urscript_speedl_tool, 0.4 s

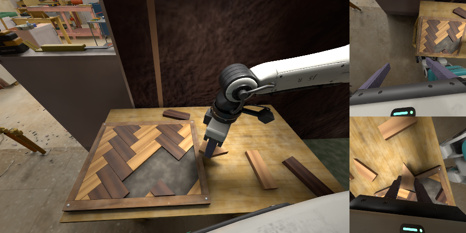R 127 397 230, 0 100 0, -51 0 -86, 45. L -436 40 110, 0 100 0, 97 0 24, 128. Base. Head -14 46. Camera 489, 0 72 70, 100 0 0

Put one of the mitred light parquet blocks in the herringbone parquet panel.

speedl(in_tool([-0.075, 0.051, 0.000, -0.01, -0.01, -1.69]), a=5) # right
rq_move(185) # right
speedl(in_tool([0.000, 0.000, 0.000, 0.00, 0.00, 0.00]), a=5) # left
rq_move(0) # left
set_base([0.000, 0.000, 0.000])
set_head([0.00, 0.00])
